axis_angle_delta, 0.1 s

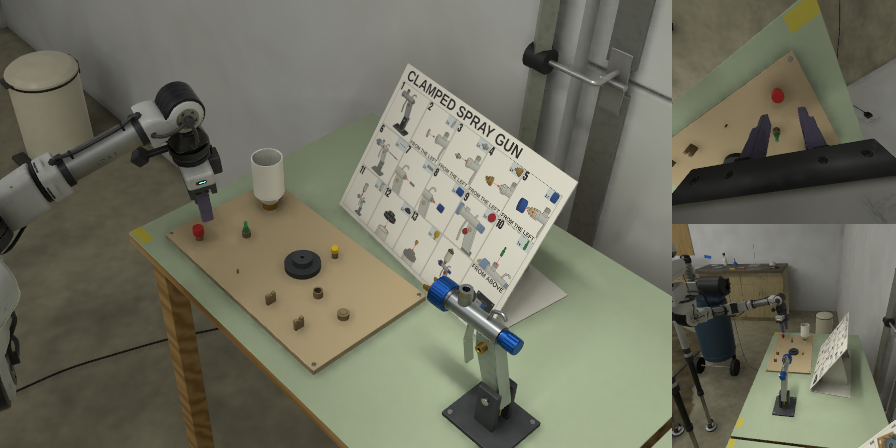R 802 146 72, 11 2 -99, 57 82 8, 39. Base. Camera -36 -702 1030, 63 42 -65, 55 -83 -1

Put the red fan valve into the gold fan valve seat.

position: -0.4 -0.1 -0.6; rotation: -0.12 0.28 0.95 16.8
base: 0.0 0.0 0.0
